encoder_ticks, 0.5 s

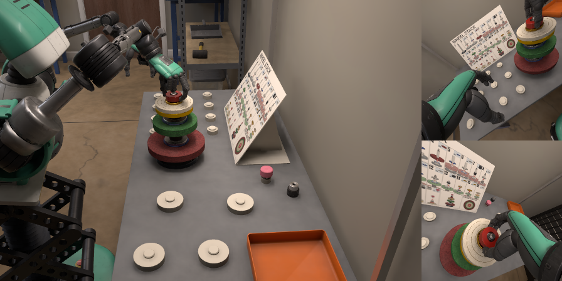R joints 141 -3 -106 81 97 -97 115, 502 84 1026, 0 0 -100, 79 -62 0, 46, tips 13 15 125, 24 76 126, 7 77 126, -10 42 56, -22 42 51. L joints 110 106 -76 125 106 -71 9, 408 354 998, -5 -16 -99, -97 26 0, 80, tips 15 1 124, 24 -94 125, 6 -95 125, -10 -40 66, -22 -39 59. Torso joints 168. Base. Camera 371 -1066 1574, 18 83 -53, 98 -21 0
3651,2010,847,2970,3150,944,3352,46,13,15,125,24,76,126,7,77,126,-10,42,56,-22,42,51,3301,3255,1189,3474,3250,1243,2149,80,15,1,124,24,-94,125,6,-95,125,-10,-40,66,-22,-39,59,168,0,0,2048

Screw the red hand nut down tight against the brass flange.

3560,2198,953,3156,2987,1129,2981,55,14,10,125,24,82,125,7,83,126,-10,42,57,-22,41,52,3301,3255,1188,3473,3251,1244,2148,80,15,1,124,24,-94,125,6,-95,125,-10,-40,65,-21,-40,60,168,0,0,2048
